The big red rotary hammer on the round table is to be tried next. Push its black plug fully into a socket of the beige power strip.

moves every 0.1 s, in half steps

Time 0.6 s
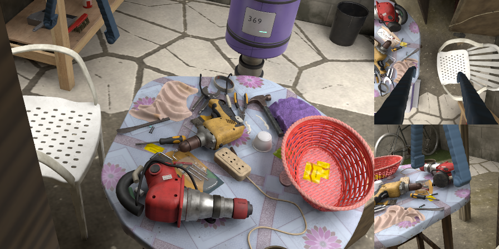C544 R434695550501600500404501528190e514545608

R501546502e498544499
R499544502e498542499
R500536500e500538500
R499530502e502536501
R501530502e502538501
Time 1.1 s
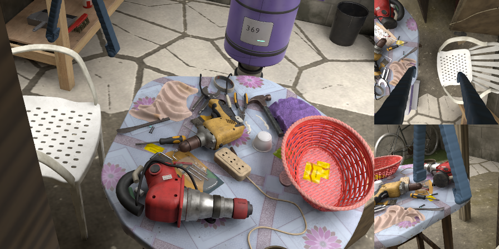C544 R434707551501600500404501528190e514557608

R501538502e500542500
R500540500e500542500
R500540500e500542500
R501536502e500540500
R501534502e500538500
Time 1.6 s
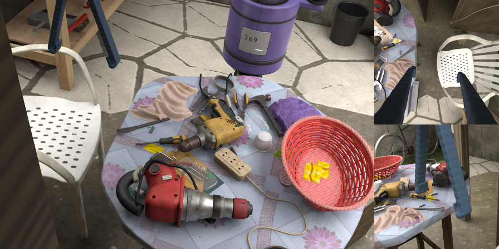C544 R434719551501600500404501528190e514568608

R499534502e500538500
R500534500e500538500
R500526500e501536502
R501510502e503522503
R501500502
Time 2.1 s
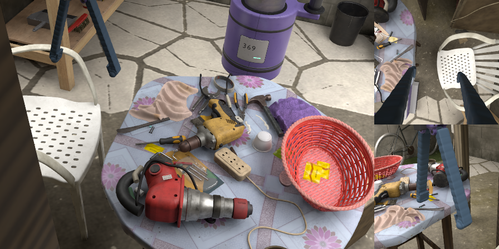C544 R434727551501600500404501528190e514577608

hold
hold
hold
hold
R518494482499494504500
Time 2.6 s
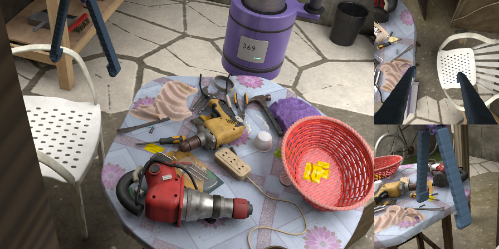C544 R434727551501600500404501528190e514577608

R538492463498488508496
R555488445498484514500
R562486435498480516493
R573484427496478515500
R571486427496478515497
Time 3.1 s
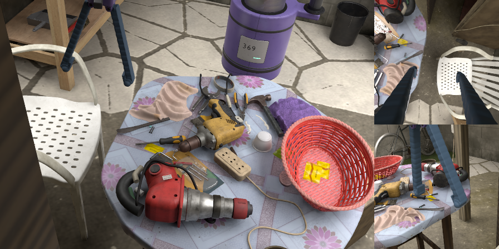C544 R448725535489599497401489512183e530568603

R571486427496478515500
R571486425496478515497
R573486427496478513500
R571486427494478513500
R571486427494478513500
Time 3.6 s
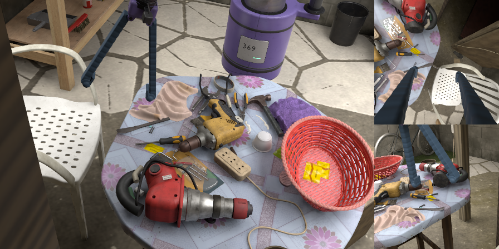C544 R468722514474596491404473492177e549561597

R573486427494478513495
R573486425496478515500
R573486427496478515497
R573486427494478513500
R571486427494478513497
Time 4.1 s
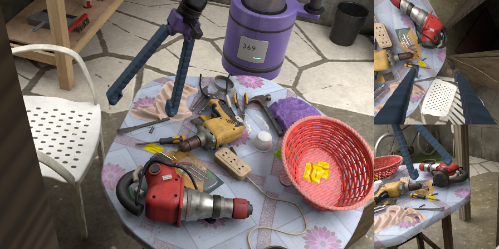C544 R488718493463591481413459474169e565558592

R573488427496476515500
R573488427496476515500
R571486425494478515500
R573488427494478513495
R571492425496476513500
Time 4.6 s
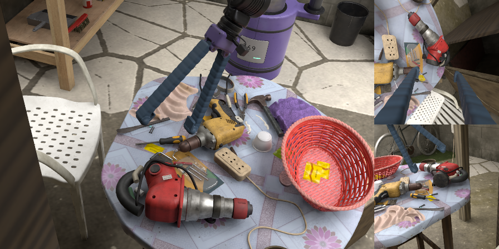C544 R507716472454584470427445458161e578559585

R563498426496478513500
R535522435495484511500
R504546449495490505500
R486548467496494501500
R484534483
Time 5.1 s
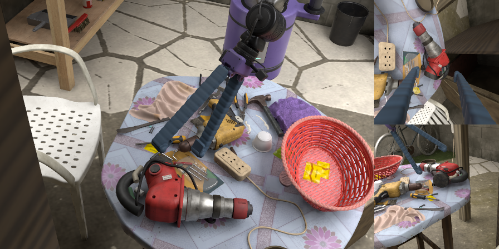C544 R514724456452579463438439451161e582568574

R491514495
hold
R499496502
hold
hold
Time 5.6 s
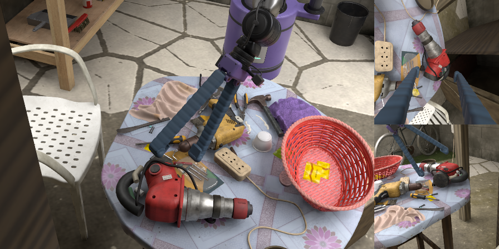C544 R513727455452579462438438451161e581569573

hold
R501494502
R501492502
hold
hold
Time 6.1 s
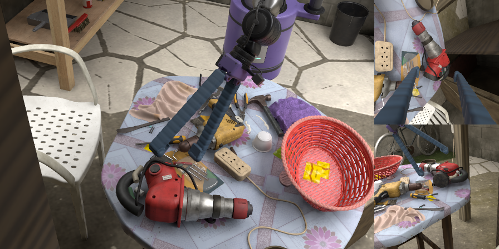C544 R513726455452579462438438451161e581569573

hold
R488506492
R476518483500502500500
R468528474
R468526474
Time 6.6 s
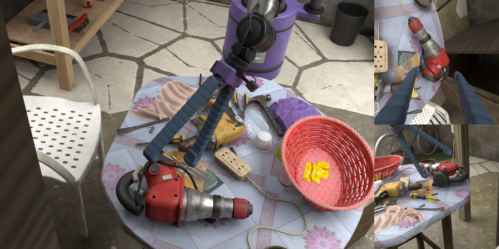C544 R509730451452579463437439451161e578573569

R469520477
R474520480
R483518485
R490516491
R493514494
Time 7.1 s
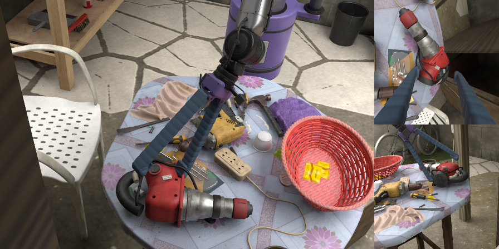C544 R503737446452579463437439452161e574580564

R495514496
R496508499
hold
hold
hold
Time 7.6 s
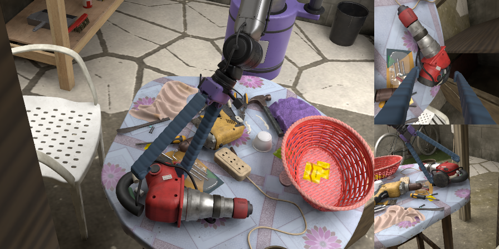C544 R502739446452579462438439452161e573582563

hold
hold
R498496501
hold
hold
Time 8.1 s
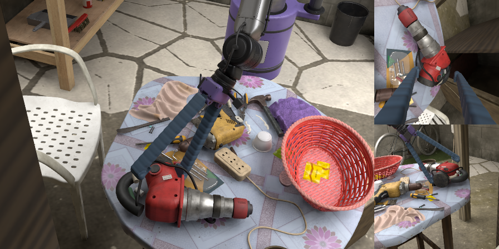C544 R502739446452579462437439452161e573582563

hold
R500498500
R500500500
hold
R498500501
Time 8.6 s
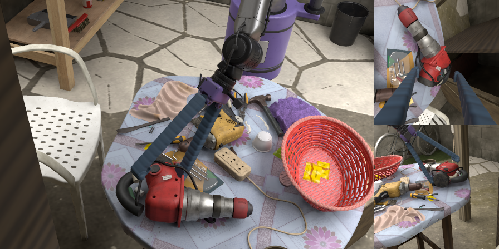C544 R502740446452579462437439452161e573582563

hold
hold
hold
hold
hold
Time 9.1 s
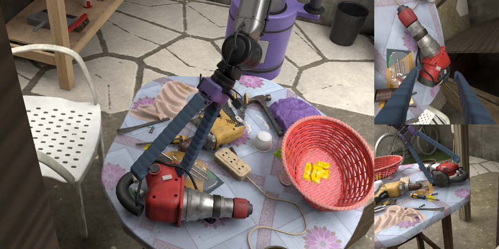C544 R502740446452579462437439452161e573582563

R501500502
R503500503
R509500507
R516500511
R522500517
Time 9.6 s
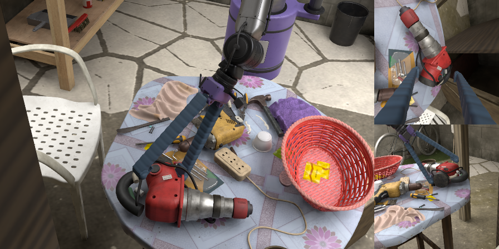C544 R503740447452579462437439452160e574581563

R528500518
R532500519
R533500522
R529500521
R528500518
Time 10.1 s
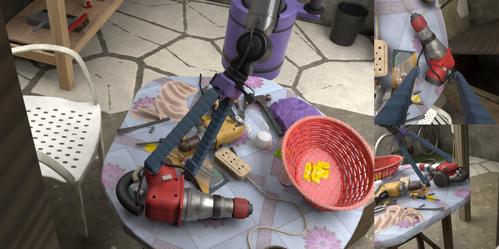C544 R511739452451579462438438452160e578578565

R525502515
R519500514
R512502510
R507502506
R502500501
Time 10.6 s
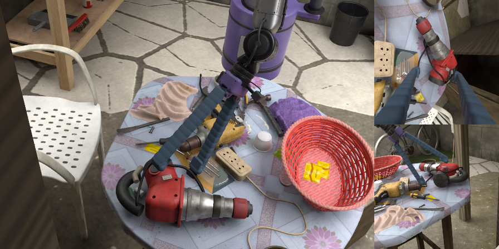C544 R515739454451579462438438452160e581576566

R497500497
R490500491
R487500488
R485500487
R483500485
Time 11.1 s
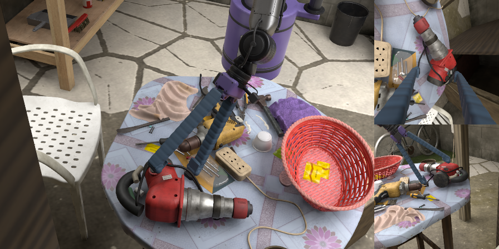C544 R512740452452579463437439451161e579578565

R485498485
R489498488
R492498491
hold
hold
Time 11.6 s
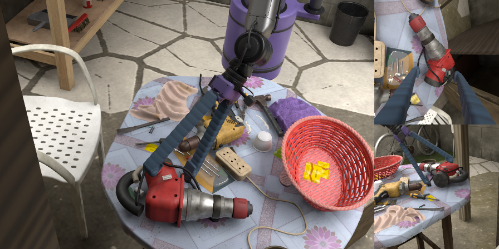C544 R510740450452579463437439451161e577579564

hold
R512478510500500500487
R525462522499500496460
R534464535499498487460
R536482543502496480480
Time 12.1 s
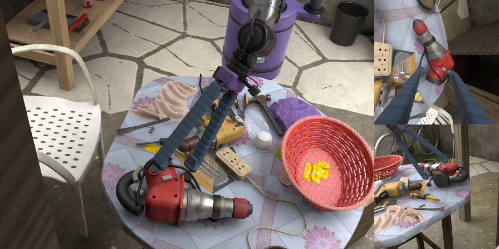C544 R514735454455581462435441451117e579573570

R537490544504496478465
R534490541504498478500
R531494536502498480500
R528498535504496480500
R526494534504496480475
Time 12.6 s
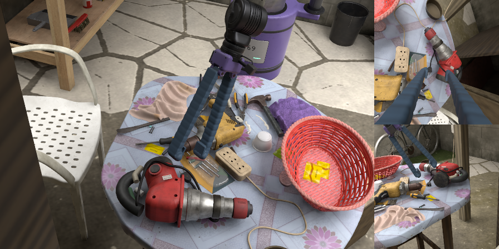C544 R523734464472588462427455448082e575565579

R521498529504498480500
R516502523504498480500
R515504519504496480500
R512504516504496480491
R503514503503496476500
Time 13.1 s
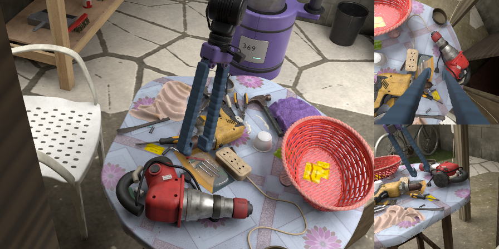C544 R528735470489593464422470445048e568563583

R493524488504496472492
R487532482503496468500
R487532480502494465496
R487528482500494469500
R489524487500496477500
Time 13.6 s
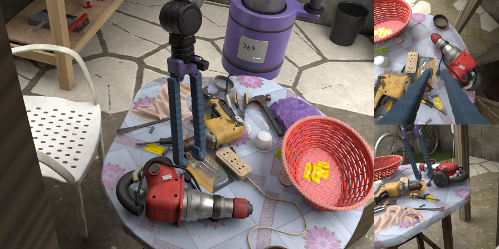C544 R526743465517593467419494441036e549578576

R496512493498498485500
hold
hold
hold
R498502501500500500497
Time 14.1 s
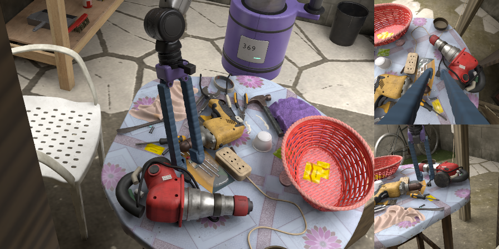C544 R525745464524591467420499440036e545583574

R498512491500504500500
R501524484500508500500
R500528479500508500500
R499524483500506500500
R499518489500504500500
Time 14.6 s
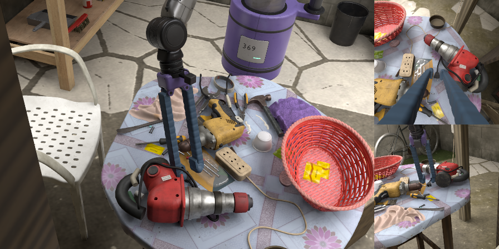C544 R525750460522591466417499445033e545587571

R501518496
R502518499
R501516498
hold
R500502500
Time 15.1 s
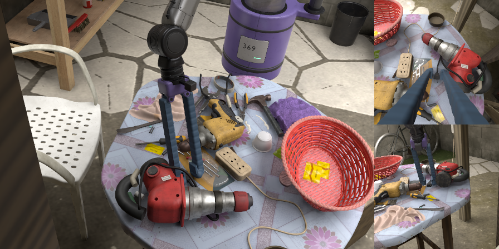C544 R526755459522591466416499445033e544590569

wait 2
R497500503
R496498505
R494500507
R495502505
hold
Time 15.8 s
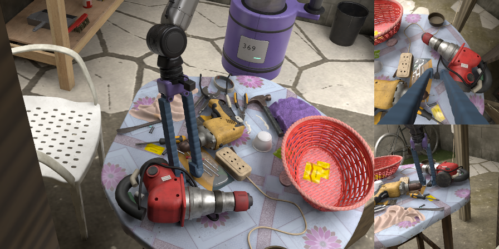C544 R525755459522591466416500446033e544589569

hold
R497496503
R497492503
R497492503
R497494503
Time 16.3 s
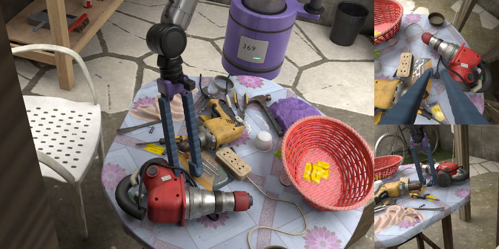C544 R525754460522591466416500445033e544589569

R498500501
R498502501
R498502501
hold
hold
R498502501500500500467
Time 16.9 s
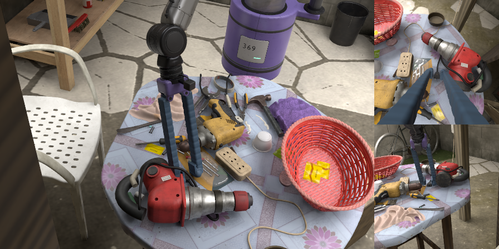C544 R525755460522591466416499446033e544589569

hold
hold
hold
hold
hold
R507480512498500499500
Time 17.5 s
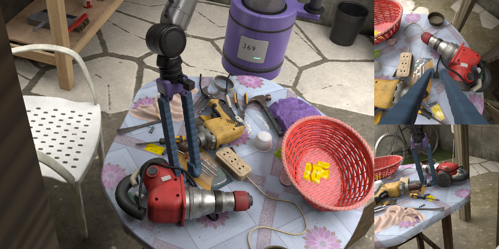C544 R525755460522591466416500446025e544589569

R514458523498504499500
R524434532499514502500
R534428535506524502500
R542436537510528503500
R546446534510530503500
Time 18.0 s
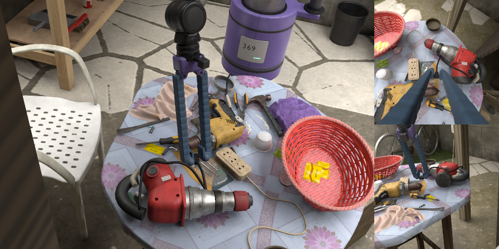C544 R532740468514592464408499460025e555572579

R556462530510532501500
R565478527508534500500
R568488525508532500500
R566488525508532500500
R562488524509532498500
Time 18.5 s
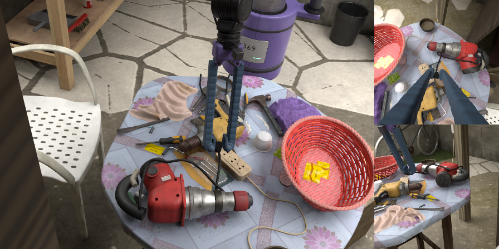C544 R549735475502595468400499491025e573561585

R562492524507530498500
R560492523507532498500
R559492521507534498500
R549500512509532496500
R536506504510532494500
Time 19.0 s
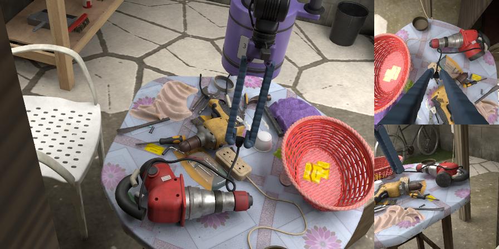C544 R564734480494597475402499522025e586558585

R527510499508534494500
R523510498508534494500
R524508496505534495500
R526510497505534495500
R525510499505532495500
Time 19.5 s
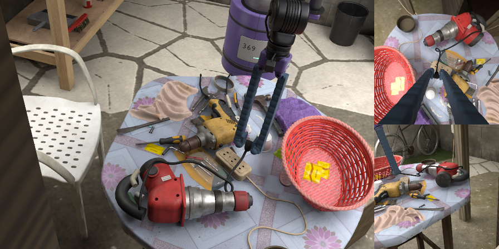C544 R571738479492599485415501553025e590564578

R524508496505532495500
R520508497505526495500
R515504500505520497500
R510500503502512499500
hold
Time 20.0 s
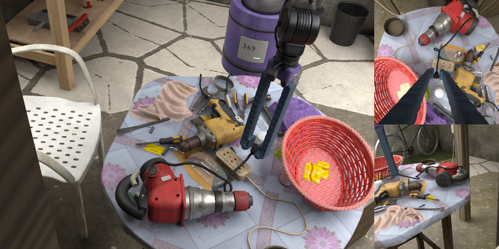C544 R576740479492599492429499570025e593568572

hold
R502510499504502495500
R505526495509506490500
R506534493510506488500
R505530495509504490500
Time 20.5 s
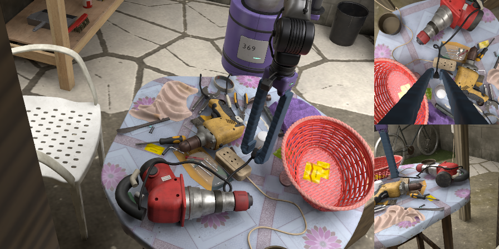C544 R577745478497600498431499572025e590574567

R504526499509502490500
R502526499510502486500
R500526500510502486500
R499524502510500486500
R499522502510500488500
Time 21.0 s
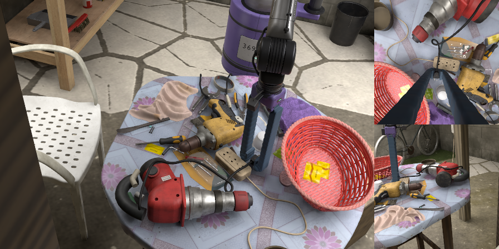C544 R578752477508599508432500573025e583586557

R499520502510500488500
R501512502
hold
R501500502500500500500
hold
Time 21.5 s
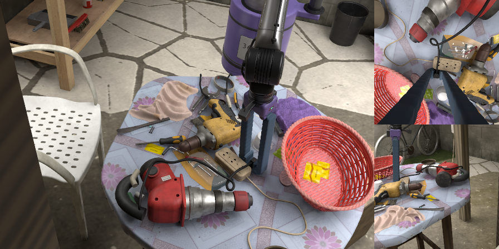C544 R577755477513598512432500573025e580592554

hold
hold
hold
R501474502495500505500
R501448502488498511500
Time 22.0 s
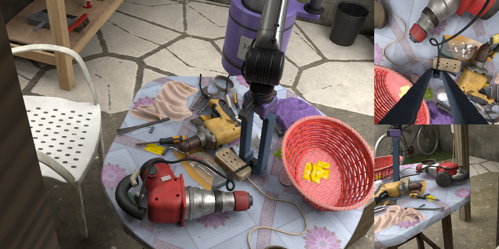C544 R577754477513599511432500574025e581590555

R501436504484492514500
R499446504484484514500
R497466503487474511500
R496480501487468509500
R493486502488468507500
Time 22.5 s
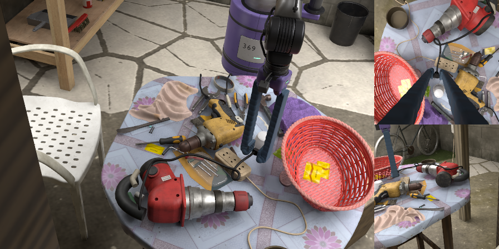C544 R577743477502600498421503562025e587573568

R495486503488468505500
R495486503486468506500
R495488503486468506500
R495484503488468507500
R495486503488468505500
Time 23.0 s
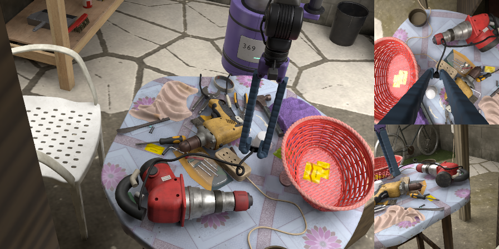C544 R575740478499599484405504531025e588565576

R495488503488468505500
R495486505488468507500
R497486503486468506500
R498488501486468504500
R496490501487472502500
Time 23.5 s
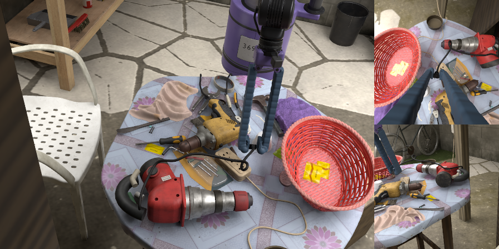C544 R574738478501596472400501500025e586559583

R496492501487476501500
R498494501488478499500
R498496499490480497500
R496496499490484497500
R496496499488486497500
